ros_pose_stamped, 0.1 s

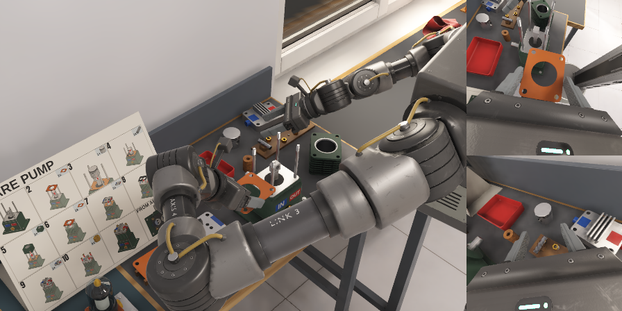R 602 -136 78, 71 44 -55, 53 -85 0, 64. L 429 205 198, -8 -72 -69, -99 11 0, 81. Camera -101 934 1128, 45 -59 -67, -79 -61 0
right_pose: {position: {x: 0.6019, y: -0.1357, z: 0.0779}, orientation: {x: -0.845, y: -0.243, z: -0.457, w: 0.131}}
right_gripper: {position: 0.0638}
left_pose: {position: {x: 0.4287, y: 0.2046, z: 0.1978}, orientation: {x: 0.612, y: -0.687, z: 0.262, w: 0.291}}
left_gripper: {position: 0.0810}

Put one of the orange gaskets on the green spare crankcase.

right_pose: {position: {x: 0.6021, y: -0.1361, z: 0.0779}, orientation: {x: -0.845, y: -0.243, z: -0.457, w: 0.132}}
left_pose: {position: {x: 0.4329, y: 0.1630, z: 0.2332}, orientation: {x: 0.605, y: -0.693, z: 0.261, w: 0.293}}
left_gripper: {position: 0.0771}
